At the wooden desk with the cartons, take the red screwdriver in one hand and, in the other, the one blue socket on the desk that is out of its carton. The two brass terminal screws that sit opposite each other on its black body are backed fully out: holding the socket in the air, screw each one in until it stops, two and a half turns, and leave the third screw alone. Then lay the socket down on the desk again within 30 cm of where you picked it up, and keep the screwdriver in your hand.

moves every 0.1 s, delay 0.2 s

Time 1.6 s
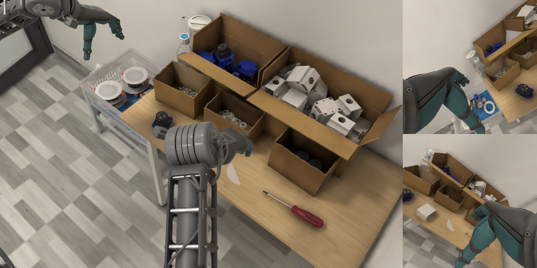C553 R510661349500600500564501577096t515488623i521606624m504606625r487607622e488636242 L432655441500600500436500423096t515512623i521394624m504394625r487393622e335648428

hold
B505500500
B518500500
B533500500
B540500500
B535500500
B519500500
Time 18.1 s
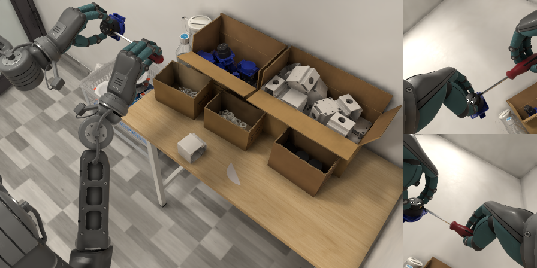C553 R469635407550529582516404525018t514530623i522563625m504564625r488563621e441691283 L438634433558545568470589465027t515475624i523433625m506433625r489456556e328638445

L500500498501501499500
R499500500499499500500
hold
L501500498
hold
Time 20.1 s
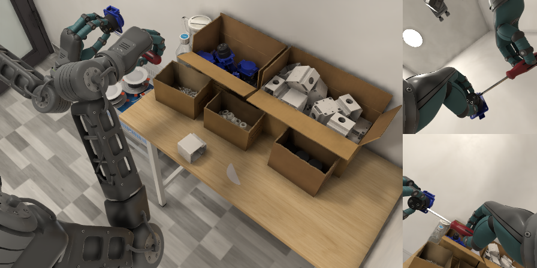C553 R468634407525581552550443565018t515530623i522563625m504564624r488562621e465680311 L438635433564489576506599509027t515475624i523433625m506433625r489456556e330645443

R500498502485500513500e525470523 L502503498513501489500t504481494i499509497m500508497
R500499502490500508500 L502502498508500493500
R499499501
R497501501499499501500 Lt505477493i499511497m500509496
L500500498500501500500t505473492i498513497m500512496
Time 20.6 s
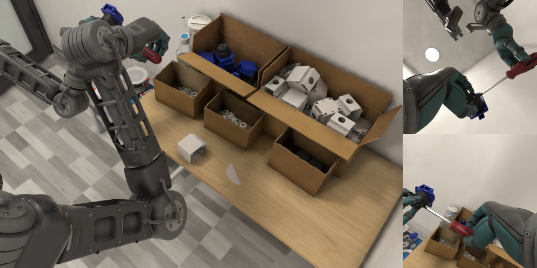C553 R468634407509594533558468575018t515530623i522563625m504564624r488562621e476667323 L438635433560464571522593528027t514475624i523433625m506433625r489456556e336647442

R499500501 Lt505471491i498514496
Rt504529488 Lm500512496
R498500501499500501500e504496502 L502500499501500499500t505474492i499513496
R498500502494500505500e511486508 L501501499505500496500t505476493i499512496m500511496
R500498504488500510500e512478516 L502502499510501491500t505478494i499511497m500510497e510508496
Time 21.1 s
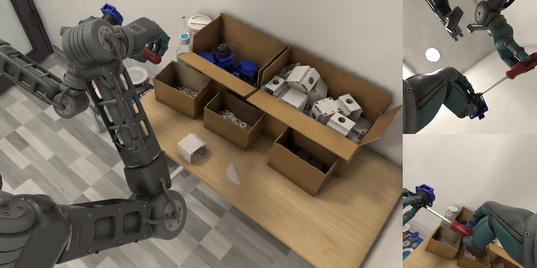C553 R468634407509594533558469575018t515530623i522563625m504564624r488562621e476667323 L438635433560464571523593528027t514475624i523433625m506433625r489456556e336647441

R501498505485500513500e513473519 L503503499514501489500t505480495i499510497m500509497e511513492
R501499505484500513500e521466512 L503503499514501488500t505481495m500508497e511516490
R500500503484499513500e530459504 L503503499514501488500t505481495i499509497e512516490
R501500502484500514500e530456500 L504503498514501488500i498508498e514515489
R501500503484500514500e524460500 L504503499514500489500e515514489
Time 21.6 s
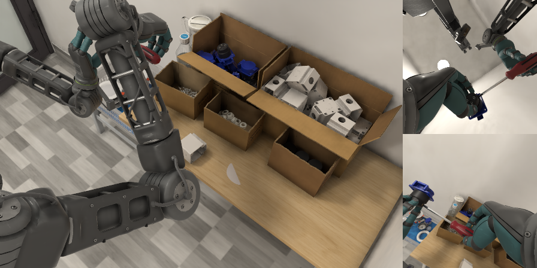C553 R468634408491599512561496579018t515530623i522563625m504564624r488562621e483656329 L437636433553442562537581545027t514475624i524433625m505433625r489456556e340651439

R500500503486500513500e516466502 L503502500513500489500t506479494i499510497m501509497e515511490
R499500503491500508500 L502502499508501493500t506478494i499511497
L502500498
Lt505477493m500510497
R498500501500500501500
